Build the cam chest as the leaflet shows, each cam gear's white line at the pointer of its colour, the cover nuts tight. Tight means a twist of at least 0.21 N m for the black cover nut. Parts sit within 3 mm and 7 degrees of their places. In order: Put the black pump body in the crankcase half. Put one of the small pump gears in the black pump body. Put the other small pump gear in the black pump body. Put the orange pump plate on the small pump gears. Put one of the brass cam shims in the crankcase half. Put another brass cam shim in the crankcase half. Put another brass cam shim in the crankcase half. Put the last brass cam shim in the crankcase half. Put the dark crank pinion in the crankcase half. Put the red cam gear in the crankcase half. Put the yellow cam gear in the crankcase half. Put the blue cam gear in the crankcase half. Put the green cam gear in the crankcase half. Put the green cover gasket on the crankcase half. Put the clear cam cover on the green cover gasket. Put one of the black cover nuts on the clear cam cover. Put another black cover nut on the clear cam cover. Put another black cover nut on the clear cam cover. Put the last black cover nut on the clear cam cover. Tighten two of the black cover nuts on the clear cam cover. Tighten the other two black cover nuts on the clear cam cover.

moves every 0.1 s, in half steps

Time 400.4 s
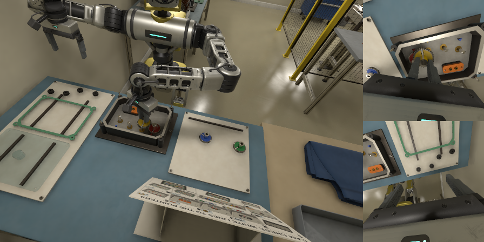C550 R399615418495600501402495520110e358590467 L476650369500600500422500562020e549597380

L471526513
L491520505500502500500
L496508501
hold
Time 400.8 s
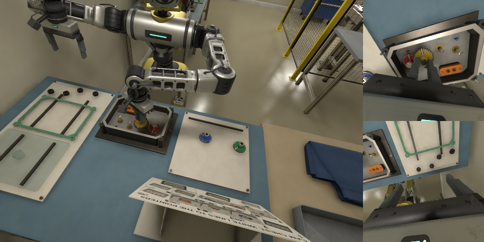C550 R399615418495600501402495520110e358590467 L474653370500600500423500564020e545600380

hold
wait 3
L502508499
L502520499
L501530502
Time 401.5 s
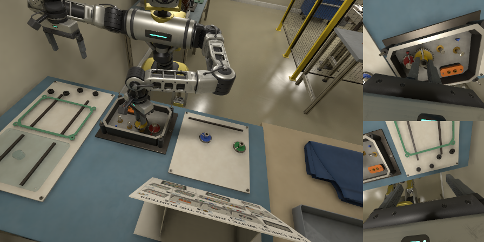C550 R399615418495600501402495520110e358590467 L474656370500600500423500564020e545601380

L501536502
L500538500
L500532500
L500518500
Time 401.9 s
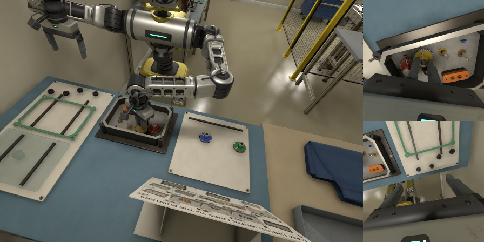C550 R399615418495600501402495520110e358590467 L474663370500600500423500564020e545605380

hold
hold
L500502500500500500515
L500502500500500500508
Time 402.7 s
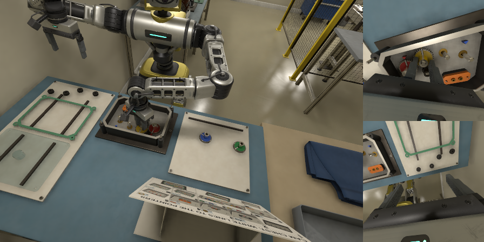C550 R399615418495600501402495520110e358590467 L474664370500600500423500564028e545605380

L504462500500492500500
L519452499500470500500e519470499
L533454498500444500505
L545470500500424500500
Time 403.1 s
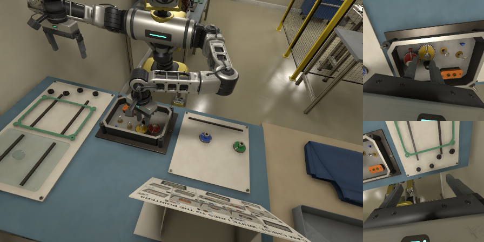C550 R399615418495600501402495520110e358590467 L478655370500600500411500545033e549600380

L551490500500414500497
L553500499500410500500
L553502499502408499500e549496511
L553500499502408499500e550494513
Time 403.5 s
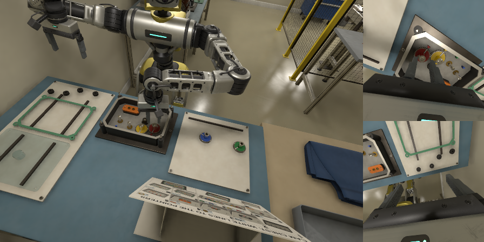C550 R399615418495600501402495520110e358590467 L489654370500600500402500481030e560600382

L555500499500408500500e553498516
L555500499500408500500e549500518
L553500499500408500500e550500520
L553500499500408500504e546498521
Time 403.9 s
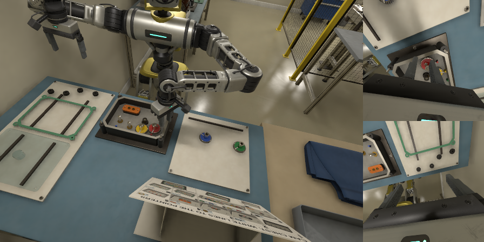C550 R399615418495600501402495520110e358590467 L501654370500600500436500423030e571600386

L554500501500408500500e550498524
L556500500502408499500e543498524
L553500499502408499500
L553500499500408500500
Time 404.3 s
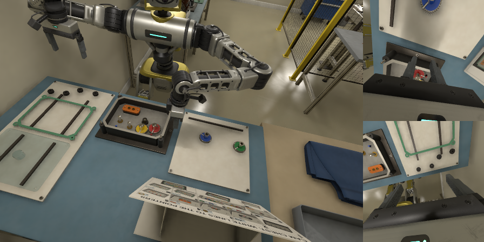C550 R399615418495600501402495520110e358590467 L512654370500600500499500400034e581599391

L553500499500408500500
L555500499502408499503
L555500499502408499500
L553500499500408500500e539494535
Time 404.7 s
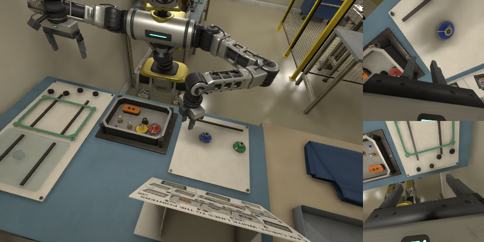C550 R399615418495600501402495520110e358590467 L522654369500600500555500417037e590600398

L553500499500408500497
L553500499500408500500
L553502499502408499500
L553502499500410500500
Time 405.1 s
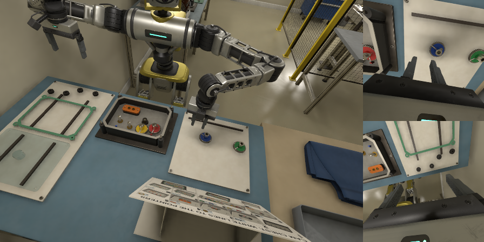C550 R399615418495600501402495520110e358589467 L535654369500600500598500479034e598600406

L553506499500412500500
L547524500500422500500
L538542499500434500504
L523544500500460500500
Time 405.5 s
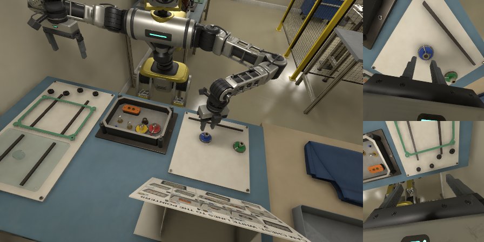C550 R399615418495600501402495520110e358589467 L545659369500600500593501536038e603602413

L509536501500484500497e501502502
L503524501
L499510498
L500504500
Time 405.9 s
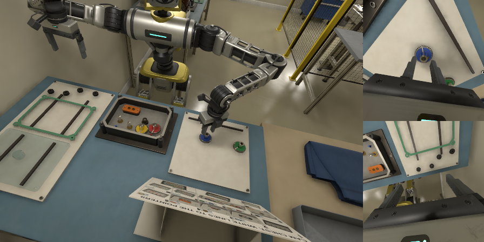C550 R399615418495600501402495520110e358589467 L547664369500600500590501543035e604602413

hold
hold
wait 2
L500510500502498499500
L501520502
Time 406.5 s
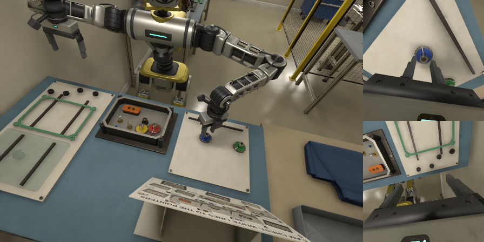C550 R399615418495600501402495520110e358589467 L547665369500600500590500543035e604603413

L501524502500498500500
L500520500
L500514500
L498508501
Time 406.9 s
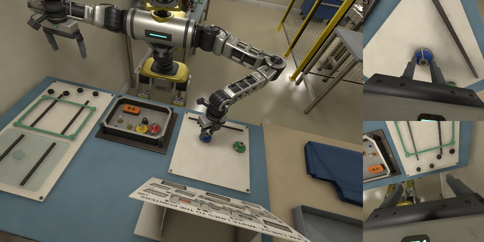C550 R399615418495600501402495520110e358589467 L547669369500600500590500544035e603604413

L500504500
hold
L500500500500500500479
hold
hold
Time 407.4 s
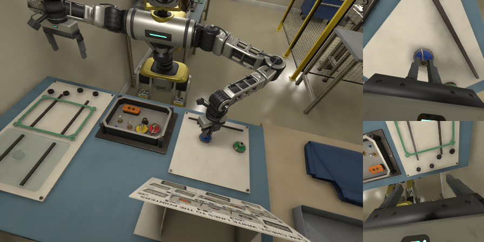C550 R399615418495600501402495520110e358589467 L547670369500600500590500544020e603604413

hold
hold
L500500500500500500493
L500500500500500500504
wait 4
L500480500
L498456501500502500500
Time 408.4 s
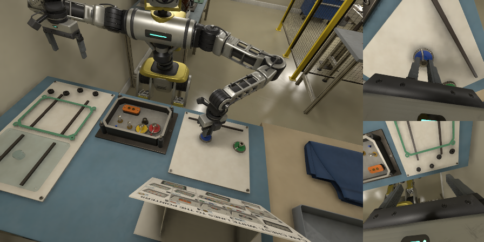C550 R399615418495600501402495520110e358589467 L547667369500600500590500544020e603604413

L489426500500512500500
L479408501500524500500
L458414503500550500500
L438436506500576500500e464476456
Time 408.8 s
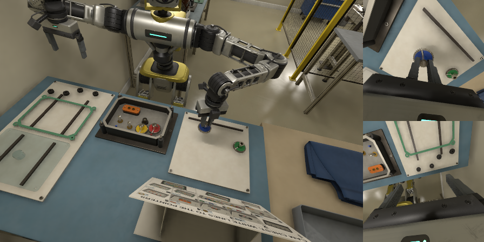C550 R399615418495600501402495520110e358589467 L542652370500600500597500525020e602600410

L426464508500590500500e458482450
L424486509500592500500e456492450
L424498509500592500500e452494452
L424500507500592500500
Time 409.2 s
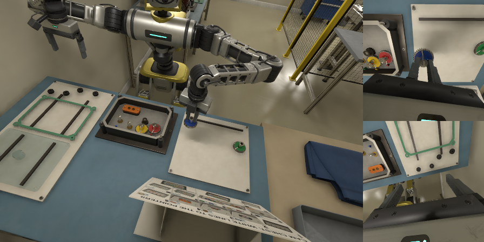C550 R399615418495600501402495520110e358590467 L524647372500600500587500451020e592597400

L424498507500592500500
L424498507499592503500
L426500508499592503500
L426500508500592500500
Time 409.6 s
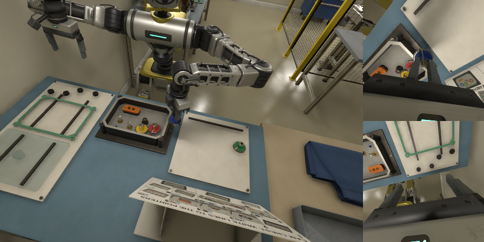C550 R399615418495600501402495520110e358590467 L508647374500600500536500407020e580597390

L424498507500592500500e434494465
L424498507500594500500e433492470
L426498508498594501500e433496474
L426500508498592501500e430500477
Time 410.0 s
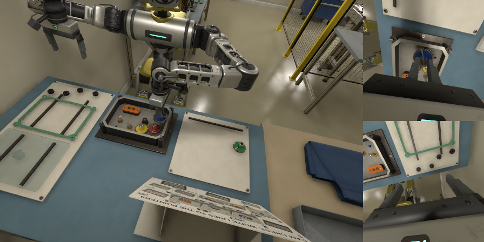C550 R399615418495600501402495520110e358590467 L492647375500600500468500405020e565597383

L424498507500592500500
L424498509500592500500
L424498509501592502500
L426498508501592502500
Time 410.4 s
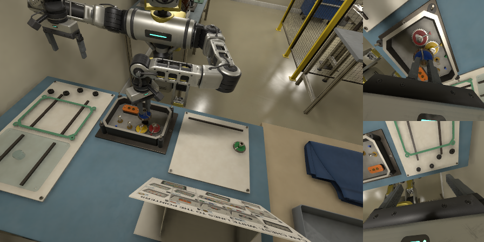C550 R399615418495600501402495520110e358590467 L475647377500600501415500447020e549597380

L426498508500592500500
L424500509498592501500e430498501
L424500509499594503500e425494505
L428500508500592500500e431494509
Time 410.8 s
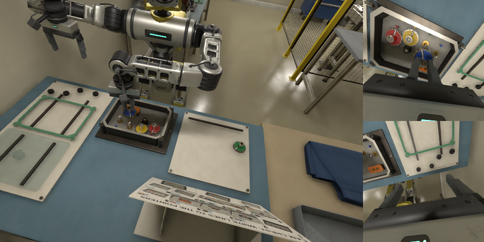C550 R399615418495600501402495520110e358589467 L459647379500600500401500513020e533597380

L434506506500584500500
L442516505499572503500
L461524504499548503500
L482526503500524500500
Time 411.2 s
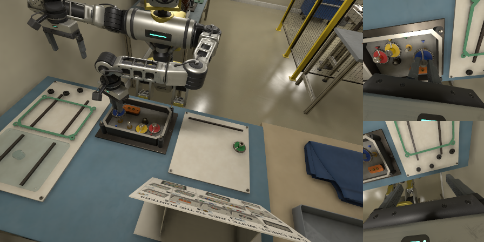C550 R399615418495600501402495520110e358589467 L449651380500600500416500554020e521599382

L494518500500510500500
L496508501
L498502501
hold
hold
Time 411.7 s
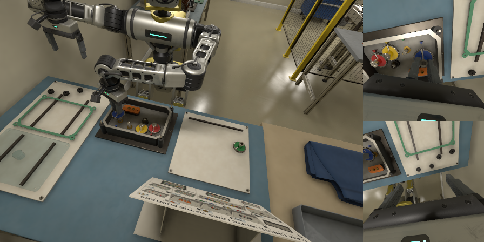C550 R399615418495600501402495520110e358589467 L448653380500600500418500557020e520601383

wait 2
L502508499
L502520499
L501530502
L501534502
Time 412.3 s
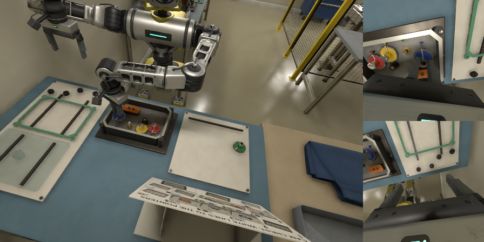C550 R399615418495600501402495520110e358589467 L448657380500600500417500556020e520603383

L500536500
L500532500
L500520500
hold
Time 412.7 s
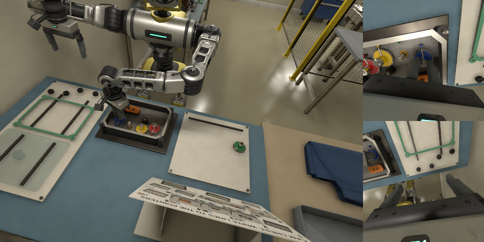C550 R399615418495600501402495520110e358589467 L448664380500600500418500557020e520606383

L500500500
hold
L500502500500500500514
L500500500500500500508
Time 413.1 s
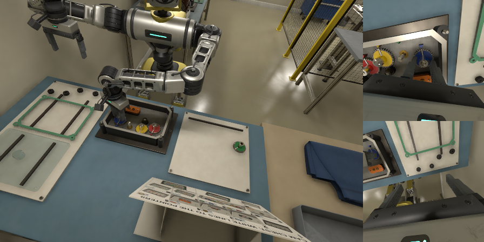C550 R399615418495600501402495520110e358589467 L448664380500600500418500557032e520606383

L500498500
L502480499
L508464499
L537452495500496500500e534472489
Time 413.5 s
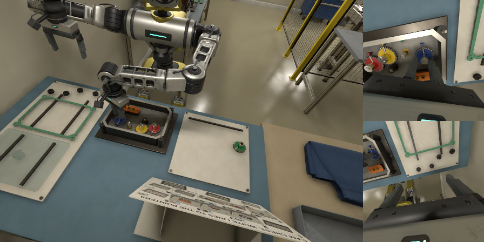C550 R399615418495600501402495520110e358589467 L450659380500600500417500556028e521605382

L569454491500490500500e566470484
L599470484500486500505e596482483
L617490482502484499500e614494491
L625500481502482499500
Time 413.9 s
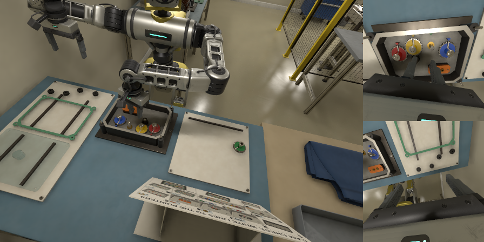C550 R399615418495600501402495520110e358590467 L471653376499600500412500547033e540601380

L626500483502480499500
L626502483501482497500
L626502483499482498500
L626502483500482500503
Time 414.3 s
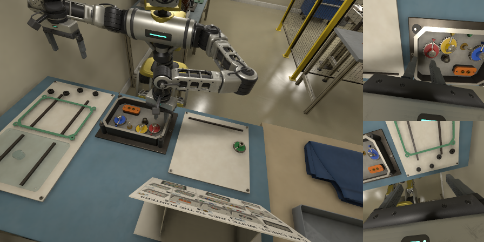C550 R399615418495600501402495520110e358589467 L498653373500600499406500534034e566601384

L626500483502482499500e609496551
L625500481502482499497e601494558
L623500481501482497500e593496566
L626500483499482498500e586498570
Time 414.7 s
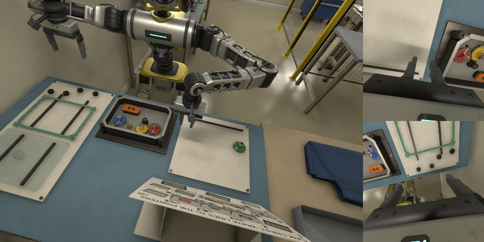C550 R399615418495600501402495520110e358590467 L522654369500600500403500523033e589601396

L625500481499482498500
L623502481500482500500
L623500481502482499500
L625500481502482499505
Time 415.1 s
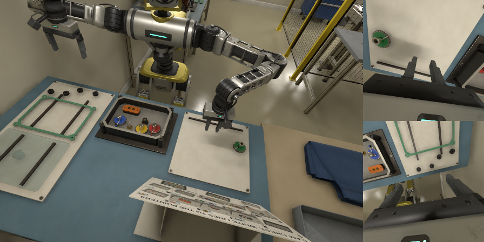C550 R399615418495600501402495520110e358590467 L552653364499600500400499508033e603601412

L623502481499482498500
L621504482499482498497
L618508484499484498500
L599526486500486500500
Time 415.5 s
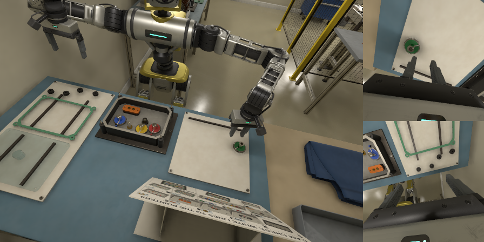C550 R399615418495600501402495520110e358590467 L574654361500600500400500497035e610602424

L577542488500488500500
L545542494
L518534497499498498500
L504522499
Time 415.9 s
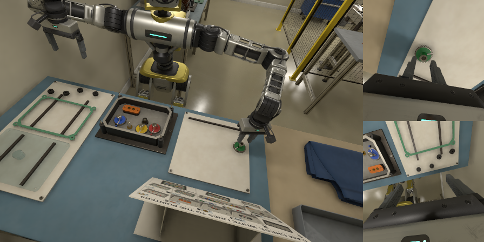C550 R399615418495600501402495520110e358590467 L586663360500600500400500491035e611603427

L499512498
hold
hold
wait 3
L499510503500496500500
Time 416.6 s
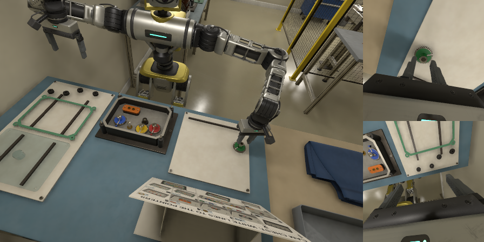C550 R399615418495600501402495520110e358590467 L585664359500600500400500491035e611603427

L499520503500492500500
L501524502500492500500
L500520500
L500514500
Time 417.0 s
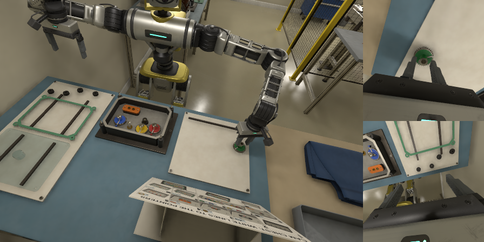C550 R399615418495600501402495520110e358590467 L585668360500600500401500487035e611604427

L500508500
L500504500
hold
hold
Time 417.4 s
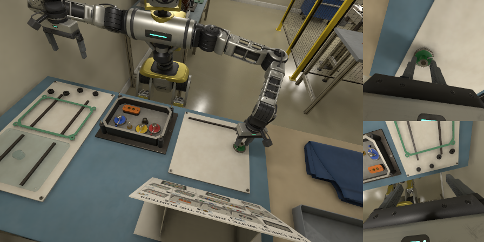C550 R399615418495600501402495520110e358590467 L585670360500600500401500487035e611604427

L500500500500500500479
hold
hold
hold
L500500500500500500493
L500500500500500500504
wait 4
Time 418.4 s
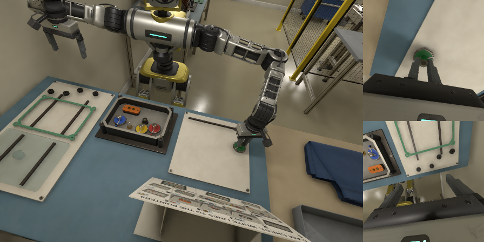C550 R399615418495600501402495520110e358590467 L585670360500600500401500487020e611604427

L500480500
L496456501
L485426501500496500500
L467410504500492500500e499482492
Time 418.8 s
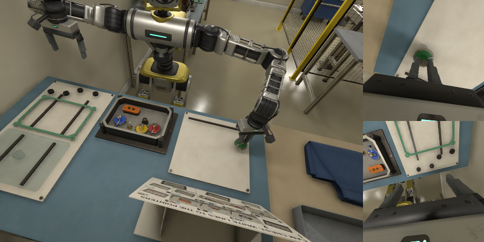C550 R399615418495600501402495520110e358590467 L584661360500600500401500486020e611603427

L432414506500488500500e492482479
Re501498502 L401434509500482500500e484486463
L383464512500478500500e475492450
L374486511500476500500
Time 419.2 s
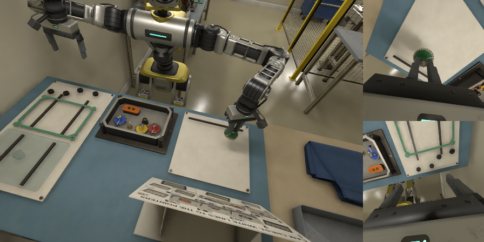C550 R399615418495600501402495520110e358589467 L565647362500600500404500474020e608600420

L370498512501474502500
L370500512501474502500
L371498514500474500500
L371498514500474500500e428492422
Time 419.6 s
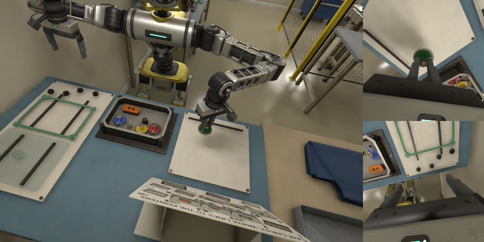C550 R399615418495600501402495520110e358589467 L538647365500600500410500456020e597600405

L370500512501476502500e424490428
L370500512501474502500e412490431
L370498512500474500500
L372496512498474501500
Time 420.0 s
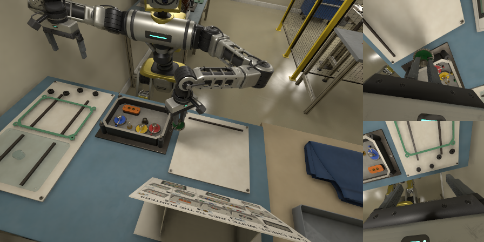C550 R399615418495600501402495520110e358590467 L510647368501600500420501440020e578598389

L373498514498474501500
L371500514501474502500
L370500512501476502500
L375500513500476500500e382492482
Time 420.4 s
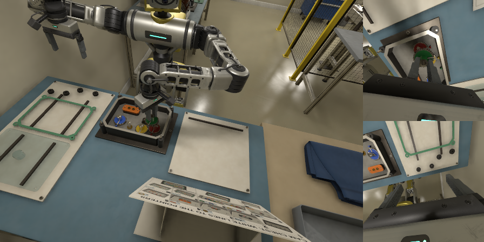C550 R399615418495600501402495520110e358590467 L482647370500600500433501426020e553598381

L387508512498478501500e390496492
L403518509499480503500e408502500
L438526504501488502500
L470524500500494500500
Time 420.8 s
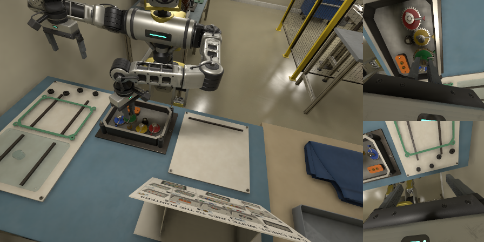C550 R398615418495600501402495520110e358589467 L461651373500600500443501418020e533598380

L491518499
L498510501
hold
hold
